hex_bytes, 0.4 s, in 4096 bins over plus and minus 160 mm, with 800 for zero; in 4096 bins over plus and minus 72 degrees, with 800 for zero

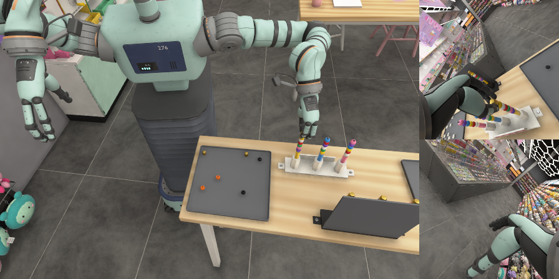R -323 341 348, 0 100 0, -3 0 -100, 81, tips 13 -10 103, 18 89 104, 3 90 105. L 217 602 487, 0 100 0, -15 0 99, 8, tips 12 -29 104, 20 -50 105, 6 -50 105. Base. Camera 1592, -7 78 62, 100 9 0

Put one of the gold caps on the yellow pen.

8008008008008008000008008008008008008008008008007F87F18017FF803A47FFF81279B7DA7F08347E87F482C7DA800800800
